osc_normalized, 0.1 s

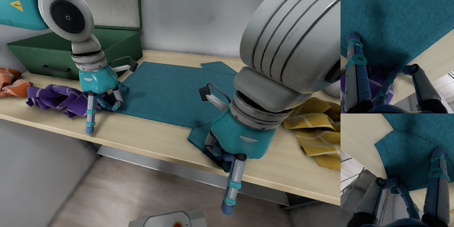R 256 -137 812, 0 0 -100, -39 -92 0, 0, tips 0 -6 121, 89 0 115, 0 5 118, -89 0 115. L 444 120 812, 0 0 -100, -37 -93 0, 0, tips 0 5 121, 91 0 113, 0 -7 120, -91 0 113. Base. Head -8 45. Camera 157 -11 1054, 70 -10 -71, -14 -99 0

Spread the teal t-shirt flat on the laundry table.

[0.000, 0.000, 0.000, 0.000, 0.000, 0.000, 1.00, 0.000, 0.000, 0.000, -0.006, 0.000, 0.004, 0.000, 0.000, 0.000, 0.006, 0.000, 0.004, 0.000, 0.000, 0.000, 0.000, 0.000, 0.000, 1.00, 0.000, -0.036, -0.018, -0.008, 0.000, 0.006, 0.000, 0.036, -0.022, 0.008, 0.000, 0.006, 0.000, 0.000, 0.000, 0.000, 0.000]
